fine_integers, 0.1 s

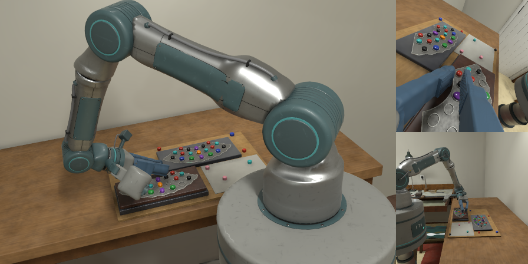R 369 317 64, 38 -79 -49, -86 -49 12, 15. Base. Camera -724 154 755, 88 5 -47, 1 -100 -8
36912,31728,6387,20213,-10778,10870,1458,0,0,0

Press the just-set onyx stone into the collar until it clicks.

36890,31566,5741,20278,-10795,10821,1458,2,0,1
